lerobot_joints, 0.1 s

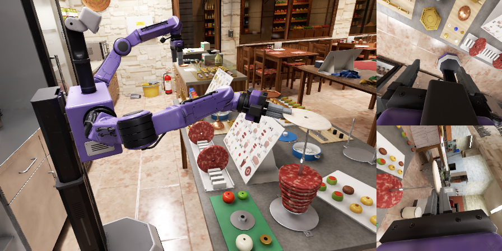R joints 145 69 39 100 5 81 -25, 624 -551 400, 69 -70 -18, 12 -13 98, 8. L joints 146 11 7 44 32 -127 42, 577 317 457, 0 0 -100, 0 -100 0, 94. Torso joints 697. Base. Camera 85 -1065 693, 33 85 -42, 92 -39 -6
{"right_j1.pos": 144.7, "right_j2.pos": 68.5, "right_j3.pos": 38.7, "right_j4.pos": 100.1, "right_j5.pos": 4.6, "right_j6.pos": 80.6, "right_j7.pos": -24.9, "right_grip.pos": 8, "left_j1.pos": 145.6, "left_j2.pos": 10.8, "left_j3.pos": 7.5, "left_j4.pos": 44.5, "left_j5.pos": 31.7, "left_j6.pos": -126.9, "left_j7.pos": 42.4, "left_grip.pos": 100, "t1.pos": 696.5, "forward.pos": 0.0, "left.pos": 0.0, "turn_left.pos": 0.0}

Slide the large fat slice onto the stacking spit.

{"right_j1.pos": 142.8, "right_j2.pos": 69.7, "right_j3.pos": 37.8, "right_j4.pos": 99.2, "right_j5.pos": 2.6, "right_j6.pos": 77.8, "right_j7.pos": -22.4, "right_grip.pos": 0, "left_j1.pos": 145.6, "left_j2.pos": 10.8, "left_j3.pos": 7.4, "left_j4.pos": 44.6, "left_j5.pos": 31.6, "left_j6.pos": -126.8, "left_j7.pos": 42.4, "left_grip.pos": 100, "t1.pos": 696.6, "forward.pos": 0.0, "left.pos": 0.1, "turn_left.pos": 0.0}
